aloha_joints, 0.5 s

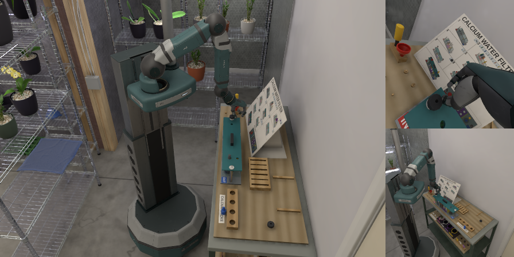R joints -68 56 124 -38 0, 216 429 143, 0 2 -100, 37 93 2, 12, tips 13 31 123, 15 71 125, 7 43 74. Torso joints 880. Base. Camera 1232 -622 1236, -63 45 -63, 60 80 -3
[-1.191, 0.972, 2.170, -0.665, 0.003, 0.12, 0.013, 0.031, 0.123, 0.015, 0.071, 0.125, 0.007, 0.043, 0.074, 0.880, 0.000, 0.000, 0.000]

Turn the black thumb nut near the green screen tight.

[-1.221, 0.966, 2.264, -0.756, 0.005, 0.21, 0.014, 0.022, 0.124, 0.015, 0.071, 0.125, 0.007, 0.043, 0.074, 0.880, 0.000, 0.000, 0.001]
